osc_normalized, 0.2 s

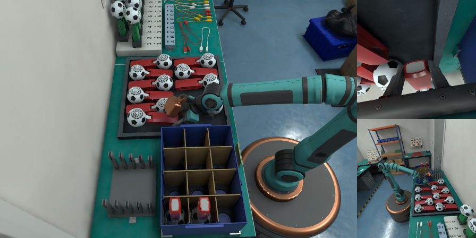R 637 -84 64, 66 -1 -75, -8 99 -8, 48. Base. Camera 596 547 1014, 2 -55 -83, -100 -4 0

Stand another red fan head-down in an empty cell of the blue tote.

[-0.130, 0.081, 0.300, -0.238, -0.079, 0.152, 0.30, 0.000, 0.000, 0.000]
